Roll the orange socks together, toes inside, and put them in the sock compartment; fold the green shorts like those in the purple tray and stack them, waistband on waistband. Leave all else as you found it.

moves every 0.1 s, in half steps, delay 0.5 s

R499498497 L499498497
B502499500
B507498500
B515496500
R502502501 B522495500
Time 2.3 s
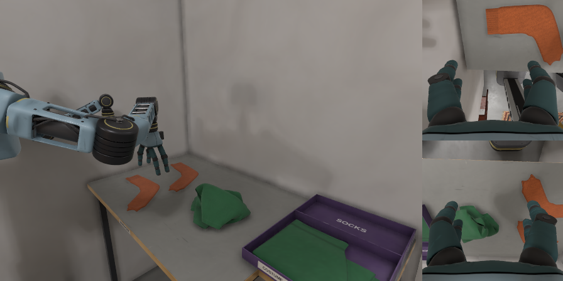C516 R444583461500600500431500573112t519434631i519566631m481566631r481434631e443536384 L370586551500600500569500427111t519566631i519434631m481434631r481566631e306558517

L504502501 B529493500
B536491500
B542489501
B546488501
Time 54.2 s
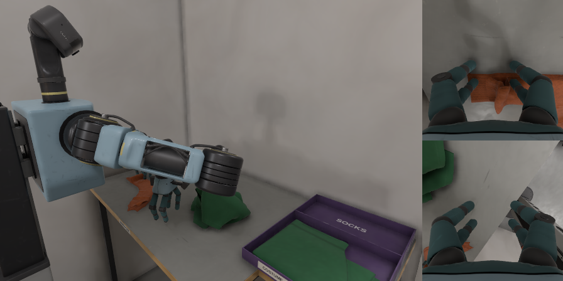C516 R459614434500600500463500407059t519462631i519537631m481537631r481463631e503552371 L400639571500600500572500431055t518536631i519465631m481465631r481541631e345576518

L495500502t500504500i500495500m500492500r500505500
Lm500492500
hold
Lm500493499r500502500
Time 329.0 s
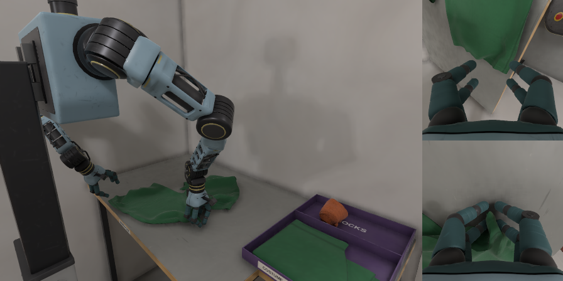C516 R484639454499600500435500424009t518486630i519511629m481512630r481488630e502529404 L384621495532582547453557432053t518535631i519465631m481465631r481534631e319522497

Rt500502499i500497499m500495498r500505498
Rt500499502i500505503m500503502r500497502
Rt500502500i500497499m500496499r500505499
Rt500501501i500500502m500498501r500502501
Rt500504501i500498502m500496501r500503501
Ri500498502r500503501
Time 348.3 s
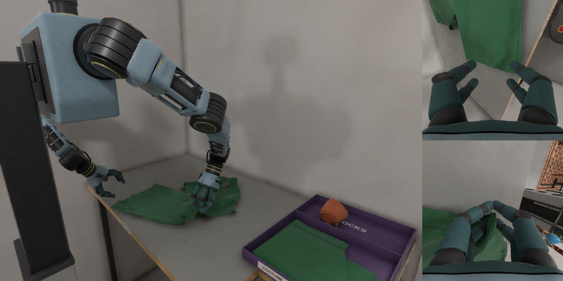C516 R487622451464584460443446438000t518496631i519505632m481508633r481491632e498527414 L395616486545576547451565442053t518535631i519465631m481465631r481534631e320527491

R500474500513500490500 L569492441510522485500e529538471
R500474500512500492500 L571494440510522485500r500501500
R501474503512500492500 L572498438509520484500r500500501
R501474503509500493500 L572500438508520486500
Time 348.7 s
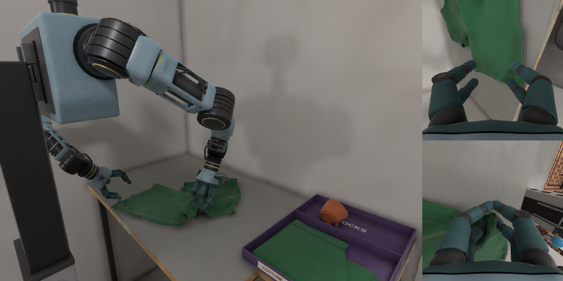C516 R487618451468588465441453435000t518496631i519505632m481508633r481491632e503523410 L405613478555570546451571450053t518535631i519465631m481465631r481534631e322532486

R501474503509500493500 L572502438508520486500t500499500i500502500m500502500r500498500
R499474502507500494500 L571502440508520486500i500501500m500501500r500499500
R499474502507500494500 L571504440508520486500
R499474502507500494500e514476493 L570506444508518486500
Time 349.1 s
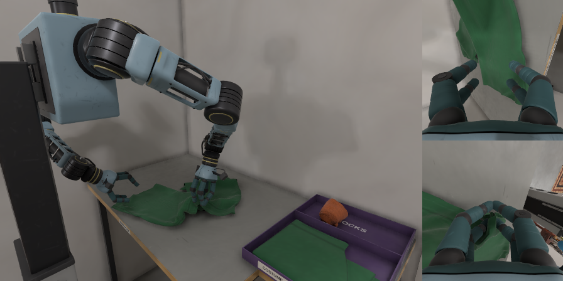C516 R487614452474592471438461432000t518496631i519505632m481508633r481491632e508519406 L417612469566562543451578461052t518534631i519466631m481466631r481534631e327538482

R499476502507500494500 L568508443507518488500t500499500
R499478502507500494500 L565510446509518488500
R499478502507500494500 L562510447508518490500
R499478502507500494500 L559512450506516490500
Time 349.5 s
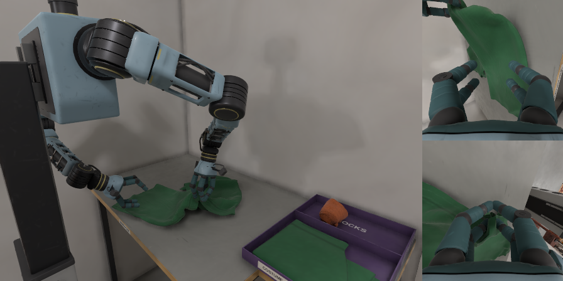C516 R488610452478594476436467430000t518496631i519505632m481508633r481491632e511516403 L429612459575555538454584470050t518534631i519467631m481467631r481533631e333545476

R499480502507500494500 L558512452506516490500i500501500r500499500
R499482502507500494500 L555514455506514490500
R499482502506500496500 L554514457506514491500
R499482502506500496500 L551514458506514491500
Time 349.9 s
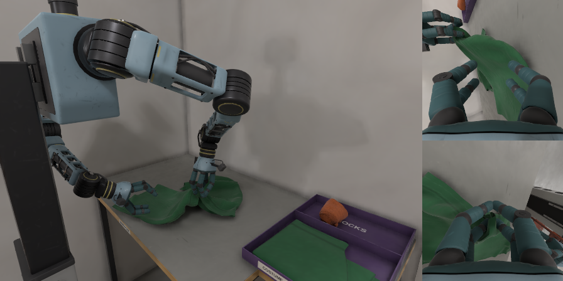C516 R488607453481596479435472429000t518496631i519505632m481508633r481491632e513513401 L441613450582547533458588479050t518533631i519467631m481467631r481533631e342550471

R499482502506500496500 L549514459506514491500t500499500i500502500m500502500r500498500
R497482501504500495500 L547516463506514491500i500501500m500501500r500499500
R497484501504500495500 L544516466505512493500
R497488501 L529512475
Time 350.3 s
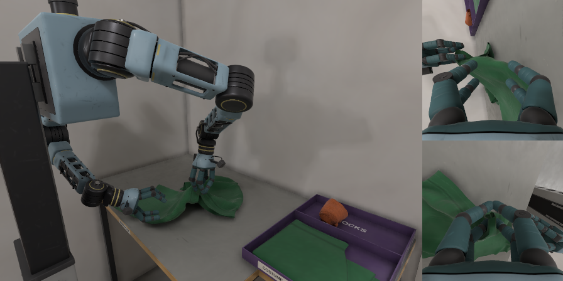C516 R488603454485597483434477428000t518496631i519505632m481508633r481491632e514510400 L452615442587540527462591486049t518533631i519467631m481467631r481533631e351554467

hold
L504502495500502500500
L498500499
hold
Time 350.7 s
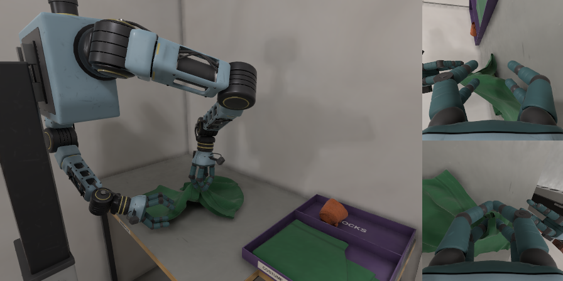C516 R488601454487598486434481427000t518496631i519505632m481508633r481491632e515509398 L460618435591535522466594492048t518532631i519468631m481468631r481532631e361556463

hold
hold
hold
R496498500
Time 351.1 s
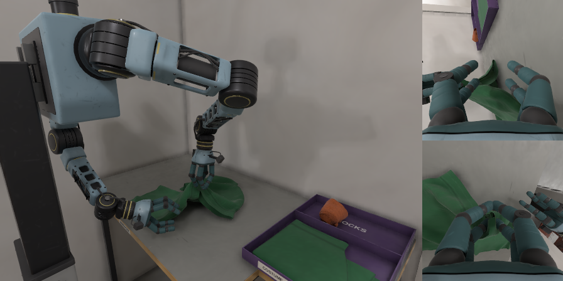C516 R489600454488599487434483427000t518496631i519505632m481508633r481491633e515508398 L465619432592533519467594495047t518532631i519468631m481468631r481532631e366556461

L496500500
hold
hold
L498500499
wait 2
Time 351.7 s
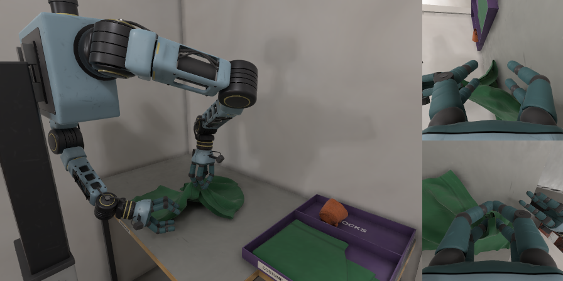C516 R488599454488598487434483427000t518496631i519505632m481508633r481491633e515508398 L464619432592533519467594495047t518532631i519468631m481468631r481532631e366556462

hold
hold
hold
hold
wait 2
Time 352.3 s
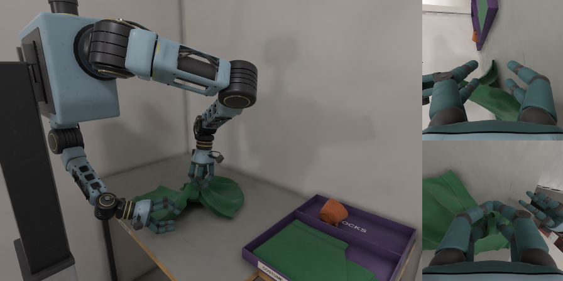C516 R488599455488598487434483427000t518496631i519505632m481508633r481491632e515508398 L464619432592533519467594495047t518532631i519468631m481468631r481532631e366556462

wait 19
R497512497503500499500
R499526493503500497500
R499542491506500496500
R500548489507500494500
R500554489507500494500
R502556490507500494500
R502562490507500494500
R503564488507502492500
R503568488507502492500
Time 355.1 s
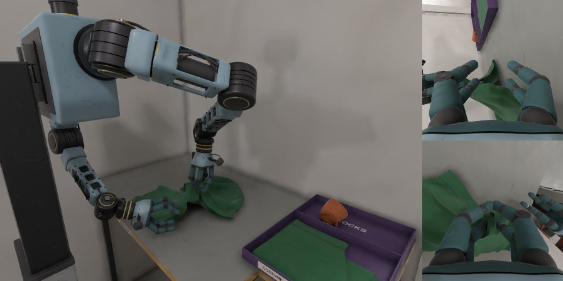C516 R488603454489599489433484427000t518496631i519505632m481508633r481491632e515509398 L464619432592533519467594495047t518532631i519468631m481468631r481532631e366556462

R504568491507500492500
R506566491507500494500
R506564491507500494500
R505560493507500494500
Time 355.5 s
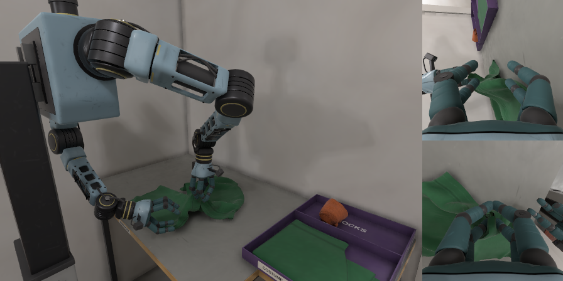C516 R489612452492599492433489426000t518496631i519505632m481508633r481491632e513514398 L464619432592533519467594495047t518532631i519468631m481468631r481532631e366556462

R504554495507500494500
R504550495507500494500
R504544495
R501530496503500497500e488512508
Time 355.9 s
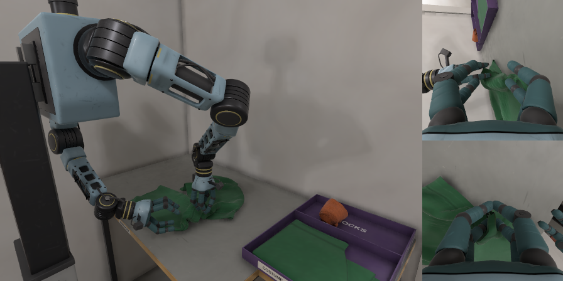C516 R490624451496600496432494427000t518496631i519505632m481508633r481491633e511520398 L464619432592533519467594495047t518532631i519468631m481468631r481532631e366556462

hold
hold
hold
hold
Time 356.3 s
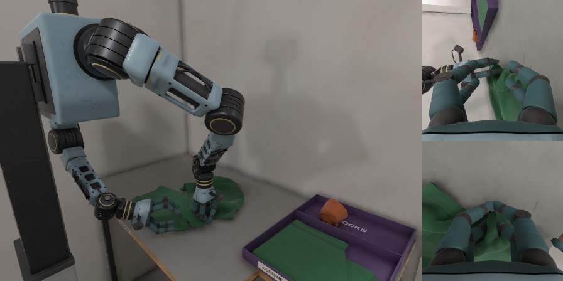C516 R491633450499600499432498426000t518496631i519505632m481508633r481491633e507525399 L464619432592533519467594495047t518532631i519468631m481468631r481532631e366556462

hold
Rt500518490i500472482m500470482r500529483
Rt500511493i500480488m500479488r500522488
Rt500501497i500495495m500493495r500508495
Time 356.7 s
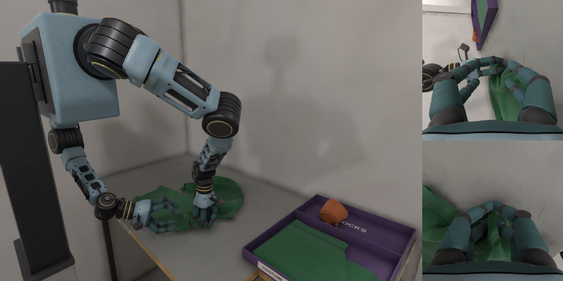C516 R492637450500600500432500426000t518496631i519505632m481508633r481491633e506526400 L464619432592533519467594495047t518532631i519468631m481468631r481532631e366556462

Rt500494499i500505498m500503498r500499498
Rt500494500i500506499m500503498r500498498
R498500499t500496501r500498499
Rt500495501i500506501m500505499r500495500
Rm500504500r500496500
Ri500503500m500502500r500498500
hold
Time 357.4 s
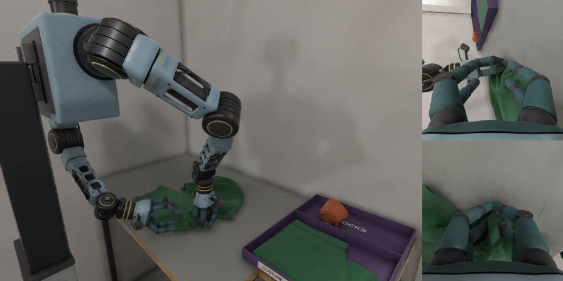C516 R492637450500600500432500426000t518493630i519507631m481509632r481490631e506526400 L464619432592533519467594495047t518532631i519468631m481468631r481532631e366556462

Rt500497500i500504500m500503501r500497501
Rt500497500r500497500
Rm500503500
Ri500501500
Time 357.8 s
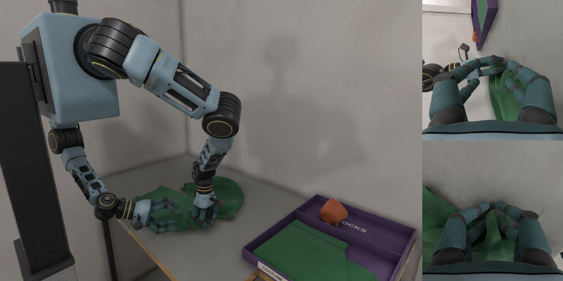C516 R492637450500600500432500426010t518487631i519513631m481514631r481486631e506526400 L464619432592533519467594495047t518532631i519468631m481468631r481532631e366556462

Rt500496500i500503500m500504500r500496500
Ri500503500
hold
hold
Rt500497500i500504500m500504500r500496500
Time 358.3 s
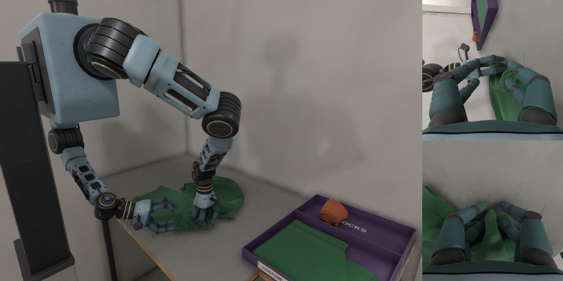C516 R492637450500600500432500426018t518483631i519517631m481517631r481483631e506526400 L464619432592533519467594495047t518532631i519468631m481468631r481532631e366556462

hold
hold
hold
Rt500496500i500504500m500504500r500497500
R498500499i500503500r500497500
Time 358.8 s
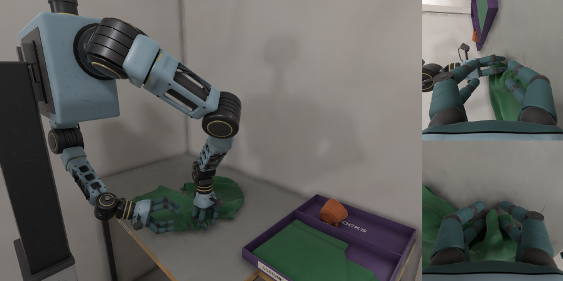C516 R492637450500600500432500426025t518479631i519520631m481520631r481479631e506526400 L464619432592533519467594495047t518532631i519468631m481468631r481532631e366556462

hold
hold
Rt500497500i500504500m500504500r500496500
hold
hold
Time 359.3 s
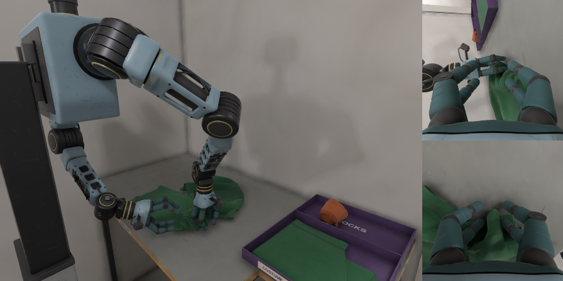C516 R492637450500600500432500426032t518476631i519524631m481524631r481476631e506526400 L464619432592533519467594495047t518532631i519468631m481468631r481532631e366556462

hold
Rt500496500i500504500m500504500r500496500
hold
hold
hold
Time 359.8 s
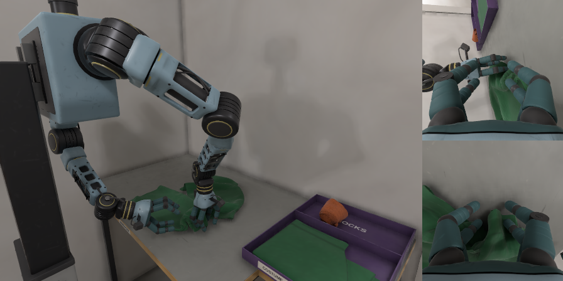C516 R492638450500600500432500426041t518471631i519529631m481529631r481472631e506526400 L464619432592533519467594495047t518532631i519468631m481468631r481532631e366556462

Rt500497500i500504500m500504500r500496500
Rr500496500
hold
hold
R498498499t500498500i500501500m500502500r500498500
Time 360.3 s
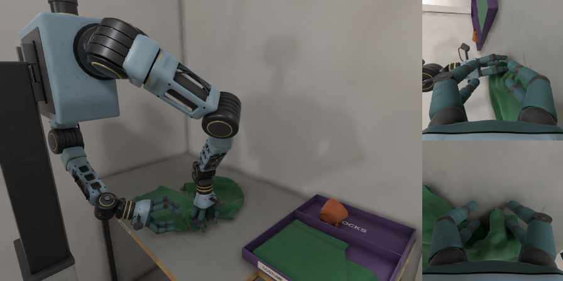C516 R492638450500600500432500426050t518467631i519533631m481533631r481468631e506526400 L464619432592533519467594495047t518532631i519468631m481468631r481532631e366556462

R501492498i500501500
R507484494t500498500i500502500m500502500r500497500
R514470491r500498500
R520458487t500498500i500502500m500502500r500498500
R526448483t500499500
R527448481
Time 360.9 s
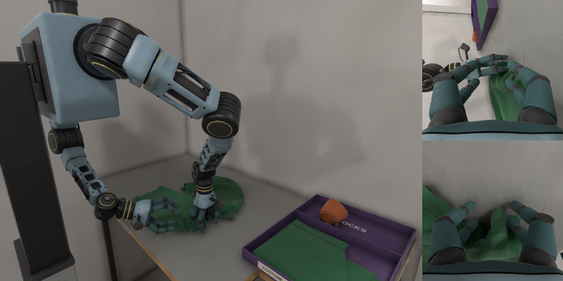C516 R492638450500600500432500426056t518464631i519536631m481536631r481464631e506526400 L464619432592533519467594495047t518532631i519468631m481468631r481532631e366556462

R519462486498500499500
R509478493
hold
hold
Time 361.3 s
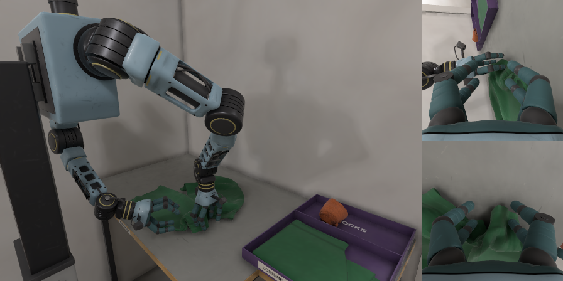C516 R494634449500600500432500426059t518462631i519538631m481537631r481462631e508524397 L464619432592533519467594495047t518532631i519468631m481468631r481532631e366556462

hold
Rt500501500i500499500m500499500r500501500 L497498501t500499500i500501500m500501500r500499500
R503498503500504500500t500503500i500496500m500496500r500505500 L497494503494498504500
R507494509500510500500t500508499i500488499m500488499r500512499 L494490509489498511500r500498500
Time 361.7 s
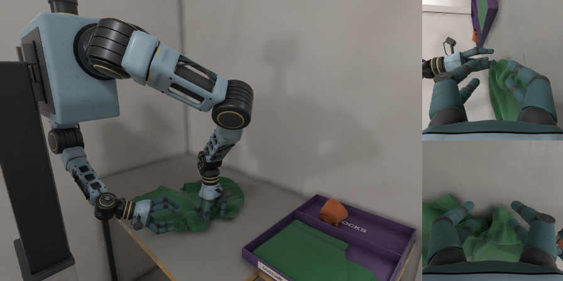C516 R497627446500600500432500426060t518461631i519538631m481538631r481462631e512519393 L464619432592533519467594495047t518532631i519468631m481468631r481532631e366556462

R512492513500514500500t500504499i500493499m500493499r500507499 L496488511485496516500t500495499i500508499m500508499r500492499
R514492514500516500500t500512498i500483497m500482497r500517497 L495486513482496519500t500496500i500503500m500504500r500497500
R515492517501518498500t500500501i500502500m500502500r500497500 L494486515482494519500t500492498i500512497m500512497r500489497
R515494517501518498500t500500501i500502501m500502501r500498501 L494486515481494520500t500498500i500501500m500501500r500499500
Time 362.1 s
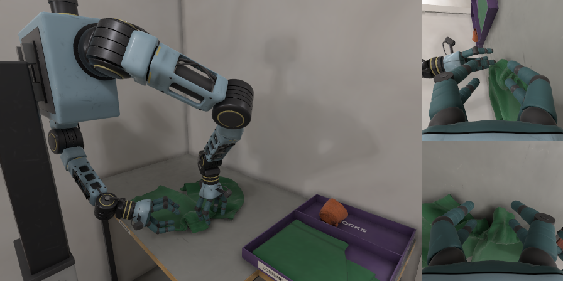C516 R498627446500600500432500426060t518462631i519538631m481538631r481462631e512519393 L464619432592533519467594495047t518532631i519469631m481468631r481532631e366556462

R517494517500520500500m500506502r500494502 L496486516481492520500e477496504
R517494516500520500500t500501500i500500501m500500501r500500501 L496486516478492522500t500501501i500499501m500499501r500501501
R519494518500522500500t500505499i500492499m500493499r500507499 L498486516478492523500t500497499i500506499m500506499r500494499
R519494518500522500500t500505500i500496500m500496500r500504500 L497488518477492525500t500497500i500502500m500503500r500498500
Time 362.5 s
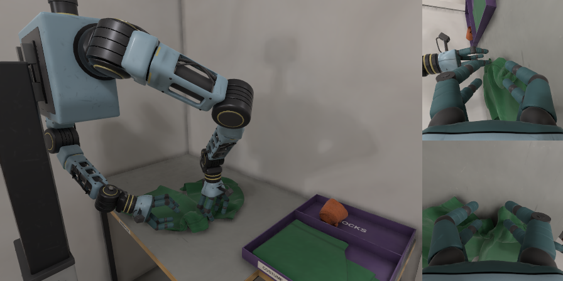C516 R500626448500600500427500432038t518472630i519525630m481525630r481475630e512519394 L464618434589543518459590486038t518528631i519473631m481473631r481527631e362556462

R519496518500522500500t500509498i500487497m500487497r500513497 L497490518474492526500t500493498i500510497m500510497r500489497
R518496520500524500500t500504500i500498500m500497500r500503500 L498492516474492526500t500497501i500501501m500501501r500499501
R520498521501524498500t500505499i500492498m500492498r500507498 L498492516474492528500t500496500i500507499m500507499r500493499
R520498521501526498500t500511497i500484495m500484495r500515495 L498494516474492528500t500490497i500516495m500516495r500484495
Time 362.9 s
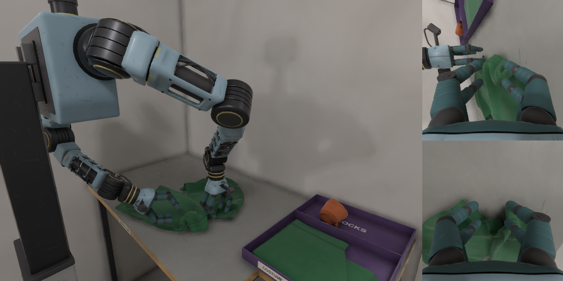C516 R503625451500600500420500440043t518470631i519529631m481529631r481471631e512519395 L463616437582555516450582474034t518526631i519475631m481475631r481525631e357555463

R518500520501528498500t500502500i500496500m500497500r500503500 L500496517474492528500t500498499i500504499m500503499r500496499
R519500518500532500500t500508498i500489497m500489497r500511497 L500498515474492528500t500493498i500509497m500509497r500491497
R517502517500532500500t500498501i500502502m500502502r500498502 L502498516474492528500t500503502i500492503m500492503r500508503
R514502519500534500500t500505499i500493498m500493498r500507498 L500500515474494528500t500501502i500494503m500494503r500506503
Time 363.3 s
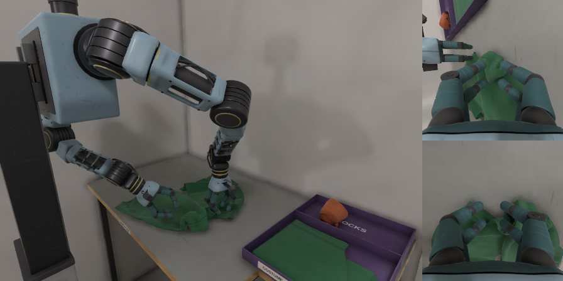C516 R506624454500600500413500452027t518478630i519520630m481520630r481479630e511519396 L463615440572568510440570460022t518520630i519481630m481481630r481518630e356555465

R513504520501532498500t500498502i500503502m500503502r500497502 L500500515474494526500t500502501i500499501m500499501r500501501e531502525
R512506520501532498500t500504500i500494499m500494499r500506499 L501502513475494525500t500500501i500498502m500498502r500502502e532500523
R510508519503528499500t500498501i500503502m500503502r500497502 L502502512478494523500t500496499i500506498m500506498r500493498
R510508517502528501500t500505498i500493498m500493498r500507498 L504504512478494522500t500498501i500499501m500500501r500501501
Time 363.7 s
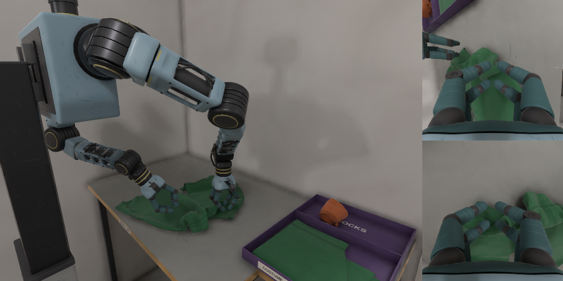C516 R510625458500600500406500466009t518485629i519510628m481510628r481489628e510521399 L463615442560580502432552448006t518513629i519491628m481491628r481509628e359556468

R509508514500526500500t500499501i500502502m500502502r500498502 L504504512481494520500t500496499i500507498m500507498r500493498
R507506514500526500500t500505499i500494498m500494498r500506498 L502506512481494520500t500499501i500499502m500499502r500502502
R507506514501524498500t500498501i500502501m500501501r500498501 L502506512482494519500t500496498i500506498m500505498r500494498
R506506513501522498500t500506498i500492496m500491496r500509496 L503504510484494517500t500501501i500498501m500497501r500502501
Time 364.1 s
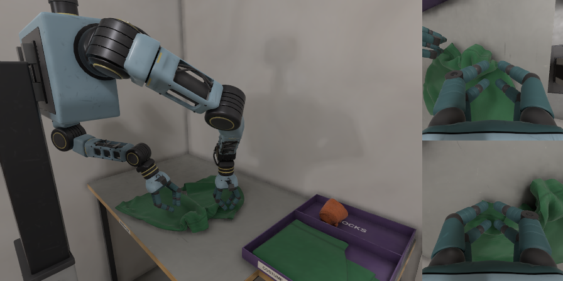C516 R512626461500600500401500484005t518486630i519508628m481508628r481491628e508522401 L463615445548587492428534439012t518515631i519487630m481486630r481513630e364556472

R503506510t500499501i500503501m500501501r500499501 L501504507488496513500i500497501r500503501
R500502504500508500500t500504499i500495498m500494498r500507498
Rt500498502i500508504m500507503r500494503 Lm500498501
Ri500508503m500506502
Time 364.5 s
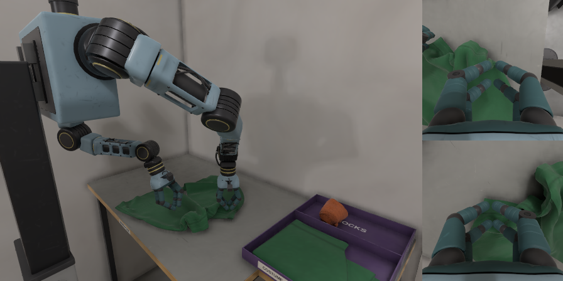C516 R514627464500600500400500499001t518489629i519506628m481507629r481493628e505524404 L463616446538591483427518434006t518512631i519490630m481490630r481510630e368556474

Rr500495502
hold
hold
L498498499
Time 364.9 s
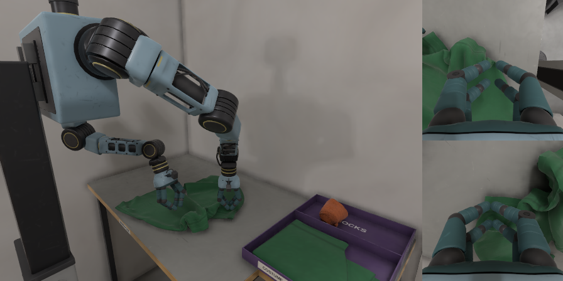C516 R515628465500600500400500508000t518490629i519504628m481506629r481493629e504525406 L464617448532592478428509431008t518513631i519488631m481488630r481512631e372556474

Re508500501 Le501510503
Re512502496 Le500518504
Re516508493 Le499526504
R498496499e517510490 Le499530504
Re518514488 L498498499e499534504
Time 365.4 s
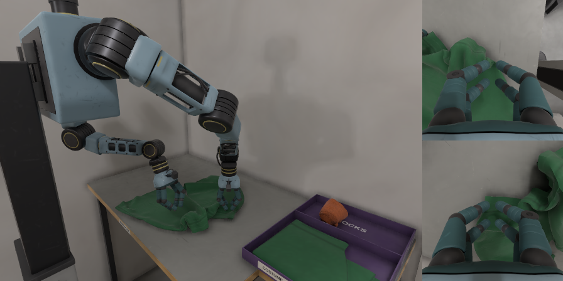C516 R515628465500600500400500508008t518488631i519512631m481512631r481488631e504525406 L464617448532592478428509431009t518513631i519487631m481487631r481512631e372556474

Re520516487 Le500540504
Re521520485 Le502544505
Re521522485 Le502548505
Re519524484 Le505552504
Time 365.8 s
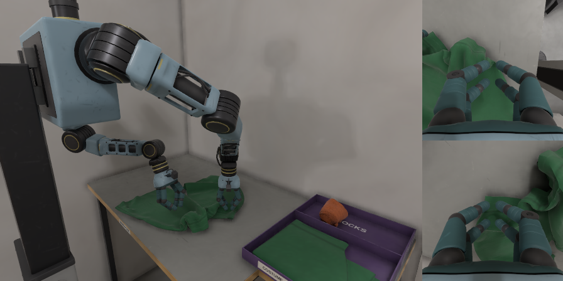C516 R515628465500600500400500508008t518488631i519513631m481512631r481488631e505525406 L464617448532592478428509431009t518513631i519487631m481487631r481513631e371558475

Re519526484 L498498499e505554504
Re519526484 Le507554503
Re517526485 Le509554504
Re516526487 Le512554503
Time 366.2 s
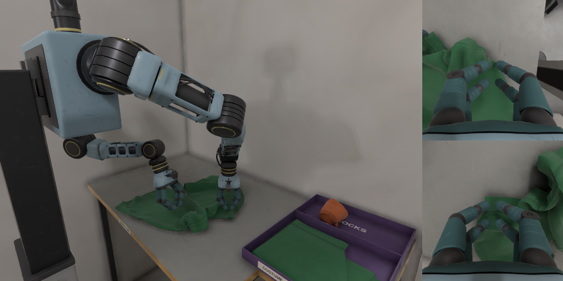C516 R515628465500600500400500508008t518488631i519513631m481512631r481488631e509528403 L464617447532592478428509431009t518513631i519487631m481487631r481513631e371564475

Re514528486 Le512554503
Re513528488 Le514554501
Re512530487 Le514554501
Re511530489 Le517554500
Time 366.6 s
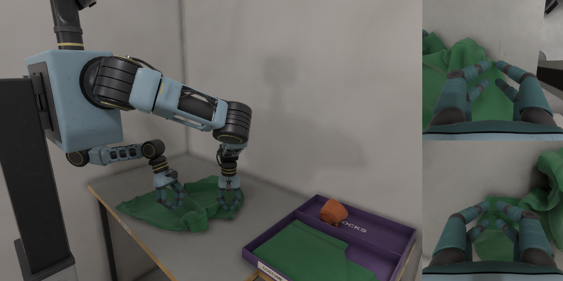C516 R515628465500600500400500508008t518488631i519513631m481512631r481488631e512532401 L464617447532592478428509431009t518513631i519487631m481487631r481513631e371573476

Re511530489 Le519554501
R498500499e508530490 L498500499e520552499
Re507526492 Le520546499
R498500499e505522493 Le517538500
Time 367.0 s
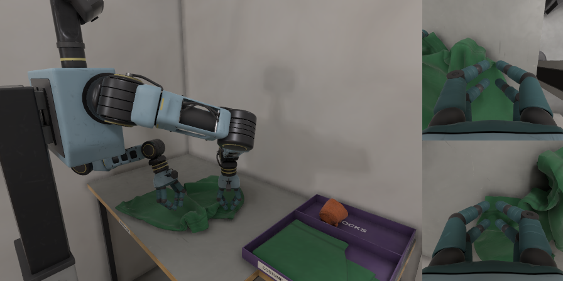C516 R515628465500600500400500508008t518488631i519513631m481512631r481488631e515536398 L464617447532592478428509431009t518513631i519487631m481487631r481513631e373582476

Re504518495 L498500499e515530500
Re503516497 Le513524499
R498500499
L498502499
